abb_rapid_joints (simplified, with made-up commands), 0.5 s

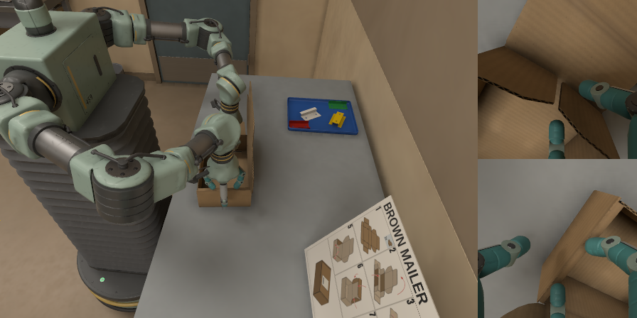R joints 91 34 -104 103 -119 90 125, 485 -150 102, 0 2 -100, -14 99 2, 64, tips 0 -40 147, 34 22 147, -35 21 147. L joints 78 30 -95 101 -128 99 115, 457 118 51, -8 -1 -100, 30 95 -4, 100, tips 0 34 146, 91 -58 131, -28 -17 146. Torso joints 384. Base. Camera 582 -694 802, -7 70 -72, 99 10 0
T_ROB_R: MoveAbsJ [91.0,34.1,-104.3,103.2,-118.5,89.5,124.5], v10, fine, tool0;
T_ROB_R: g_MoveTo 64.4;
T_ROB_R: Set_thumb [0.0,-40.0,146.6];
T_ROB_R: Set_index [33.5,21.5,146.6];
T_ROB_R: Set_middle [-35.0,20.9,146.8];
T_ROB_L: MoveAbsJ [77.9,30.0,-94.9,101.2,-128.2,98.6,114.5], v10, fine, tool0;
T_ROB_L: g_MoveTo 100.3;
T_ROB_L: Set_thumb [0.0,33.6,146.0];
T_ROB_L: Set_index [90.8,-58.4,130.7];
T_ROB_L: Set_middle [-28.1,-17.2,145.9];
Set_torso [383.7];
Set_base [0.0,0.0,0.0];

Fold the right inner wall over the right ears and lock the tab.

T_ROB_R: MoveAbsJ [90.0,33.3,-105.5,102.9,-120.0,89.4,125.6], v20, fine, tool0;
T_ROB_R: g_MoveTo 65.7;
T_ROB_R: Set_thumb [0.0,-40.2,146.7];
T_ROB_R: Set_index [36.8,22.1,148.5];
T_ROB_R: Set_middle [-34.1,21.2,147.9];
T_ROB_L: MoveAbsJ [81.5,38.1,-89.5,107.7,-122.3,100.9,113.8], v150, fine, tool0;
T_ROB_L: g_MoveTo 63.7;
T_ROB_L: Set_thumb [0.0,45.0,146.5];
T_ROB_L: Set_index [23.8,-13.5,138.7];
T_ROB_L: Set_middle [-39.2,-22.1,147.0];
